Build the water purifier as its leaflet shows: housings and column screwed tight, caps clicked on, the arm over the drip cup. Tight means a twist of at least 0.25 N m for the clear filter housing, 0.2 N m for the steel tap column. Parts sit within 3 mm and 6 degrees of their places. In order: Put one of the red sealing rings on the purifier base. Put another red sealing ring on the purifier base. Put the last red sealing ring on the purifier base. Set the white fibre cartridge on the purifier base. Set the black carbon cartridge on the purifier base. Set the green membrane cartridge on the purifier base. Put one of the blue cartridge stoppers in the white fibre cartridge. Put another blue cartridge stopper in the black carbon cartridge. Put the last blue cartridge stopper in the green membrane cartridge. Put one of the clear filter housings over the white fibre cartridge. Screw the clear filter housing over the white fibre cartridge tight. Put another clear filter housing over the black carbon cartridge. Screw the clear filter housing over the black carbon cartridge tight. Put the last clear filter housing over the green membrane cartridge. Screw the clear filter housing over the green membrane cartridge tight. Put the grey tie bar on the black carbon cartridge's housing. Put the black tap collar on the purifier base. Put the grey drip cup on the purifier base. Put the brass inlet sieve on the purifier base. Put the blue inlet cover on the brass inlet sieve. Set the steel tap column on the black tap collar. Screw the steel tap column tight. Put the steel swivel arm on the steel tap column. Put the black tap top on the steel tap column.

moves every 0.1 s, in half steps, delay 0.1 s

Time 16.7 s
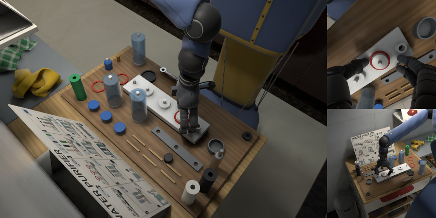C555 R525676368500600499515499401073t500455672i515550675m485552675e453550439

R503498500500500500500i500497499m500493499
R503496500500500500500i500496499m500493499
R503494503501500501500i500495500
R503490503m500498500
R503488500
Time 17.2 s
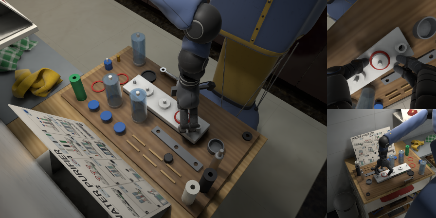C555 R525675368500600500514500401067t500455672i515546674m485543673e453550439

R503490500
R503494500
hold
hold
R499488504500494500500t500504495i500495493m500495493
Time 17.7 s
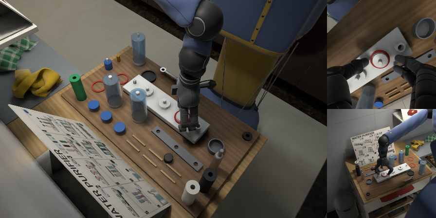C555 R525674368500600500514500401066t500455672i515544674m485543674e454549440

R493474507500484500500t500505492
R478446512500462500500i500495493m500496493
R462418519501440501500t500502495i500497494m500497494e491440555
R454398525501428501500e491428569
R452394526501422499500t500501498e493426577
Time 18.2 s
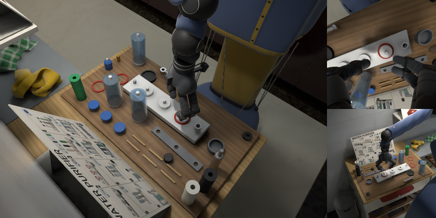C555 R517657372499600499553500416052t500461663i515536664m485536663e451537452

R451406525501420499500t500501501i500499500e494436575
R448422525501420501500t500504502i500496498m500496498e495450568
R447448526501420501500t500501499i500500499m500501500e494466558
R450472526501418501500m500501500e490478551
R448490528501416501500e487486545
